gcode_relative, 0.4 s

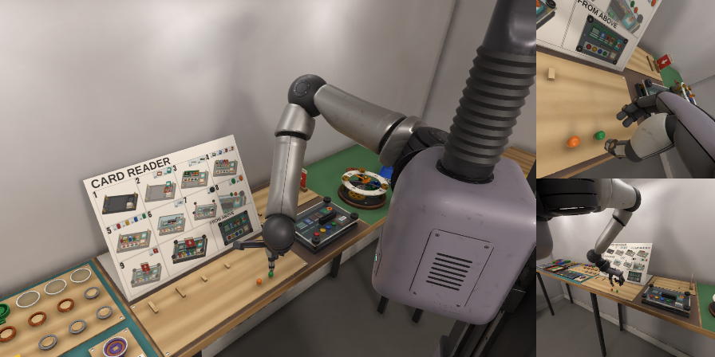R 345 -186 57, 0 0 -100, 20 -98 0, 28, tips 12 19 105, 20 60 105, 5 60 105, -8 34 55. Base. Camera 170 487 724, 25 -82 -52, -94 -32 6

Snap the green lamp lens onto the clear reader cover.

G91 G1 X0.2 Y1.5 Z-2.4 A0.0 B0.0 C1.6 S28.3
